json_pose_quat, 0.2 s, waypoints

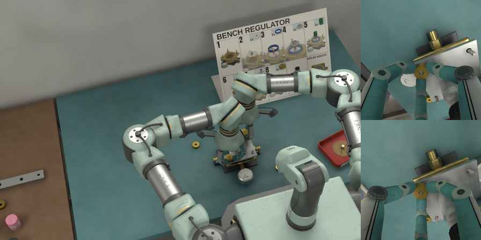R 522 -42 83, 0 0 -100, -58 81 0, 19, tips 0 -18 145, 16 9 145, -14 9 145. L 439 40 83, 0 0 -100, 100 10 0, 18, tips 0 18 145, 14 -9 145, -15 -8 145. Base. Camera -473 340 1523, 61 -10 -79, -26 -96 -7
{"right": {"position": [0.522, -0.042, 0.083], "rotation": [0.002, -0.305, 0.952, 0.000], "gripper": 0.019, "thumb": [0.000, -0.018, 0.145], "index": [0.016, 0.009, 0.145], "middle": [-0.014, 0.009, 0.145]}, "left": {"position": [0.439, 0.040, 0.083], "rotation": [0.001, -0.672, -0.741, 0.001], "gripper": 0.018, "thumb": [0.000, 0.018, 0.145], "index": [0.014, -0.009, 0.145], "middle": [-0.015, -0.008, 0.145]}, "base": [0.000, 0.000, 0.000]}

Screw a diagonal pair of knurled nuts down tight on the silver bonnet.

{"right": {"rotation": [0.001, -0.185, 0.983, -0.001], "gripper": 0.004, "thumb": [0.000, -0.016, 0.145], "index": [0.013, 0.008, 0.144], "middle": [-0.012, 0.007, 0.144]}, "left": {"position": [0.440, 0.040, 0.084], "rotation": [0.001, -0.758, -0.653, 0.001], "gripper": 0.004, "thumb": [0.000, 0.016, 0.144], "index": [0.011, -0.006, 0.143], "middle": [-0.011, -0.006, 0.143]}}
